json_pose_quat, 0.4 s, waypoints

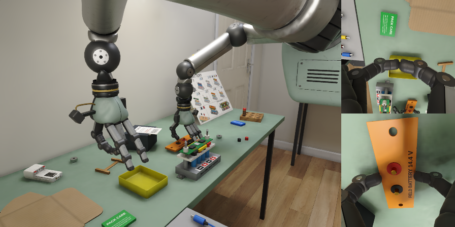R 552 -82 21, 1 0 -100, -100 4 -1, 47, tips 0 -34 131, 23 94 136, 0 31 132, -23 98 134. L 442 398 175, -1 0 -100, 100 0 -1, 0, tips 0 10 128, 23 -91 138, 0 -4 130, -23 -91 138. Base. Camera -1 737 428, 58 -77 -27, -80 -60 -1
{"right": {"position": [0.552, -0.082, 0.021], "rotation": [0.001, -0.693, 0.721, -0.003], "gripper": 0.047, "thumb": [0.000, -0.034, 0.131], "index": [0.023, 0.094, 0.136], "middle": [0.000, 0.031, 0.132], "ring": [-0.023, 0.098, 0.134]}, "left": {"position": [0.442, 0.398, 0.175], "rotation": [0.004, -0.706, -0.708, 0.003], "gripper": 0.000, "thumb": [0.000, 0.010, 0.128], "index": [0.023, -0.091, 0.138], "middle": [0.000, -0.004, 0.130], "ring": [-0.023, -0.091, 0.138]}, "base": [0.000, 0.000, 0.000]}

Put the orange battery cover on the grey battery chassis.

{"right": {"position": [0.552, -0.081, 0.048], "rotation": [-0.002, -0.696, 0.718, -0.002], "gripper": 0.033, "thumb": [0.000, -0.028, 0.127], "index": [0.023, 0.090, 0.139], "middle": [0.000, 0.020, 0.128], "ring": [-0.023, 0.093, 0.137]}, "left": {"rotation": [0.004, -0.706, -0.709, -0.002], "thumb": [0.000, 0.009, 0.128], "middle": [0.000, -0.003, 0.129]}, "base": [0.000, -0.001, 0.000]}
